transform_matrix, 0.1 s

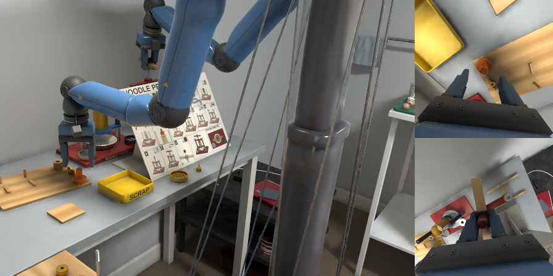R 619 -137 283, 20 -7 -98, -33 -94 0, 27. L 483 276 68, 0 1 -100, 71 71 1, 66. Base. Camera -467 909 595, 56 -74 -37, -78 -62 6
right matrix: 0.923 -0.330 0.195 0.619 -0.323 -0.944 -0.070 -0.137 0.208 0.002 -0.978 0.283; gripper: 0.027
left matrix: -0.706 0.708 0.003 0.483 0.708 0.706 0.006 0.276 0.002 0.006 -1.000 0.068; gripper: 0.066
base: 0.000 0.000 0.000

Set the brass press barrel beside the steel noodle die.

right matrix: 0.923 -0.330 0.198 0.618 -0.322 -0.944 -0.070 -0.137 0.210 0.000 -0.978 0.284; gripper: 0.000
left matrix: -0.706 0.708 0.002 0.516 0.708 0.706 0.005 0.254 0.002 0.005 -1.000 0.097; gripper: 0.072
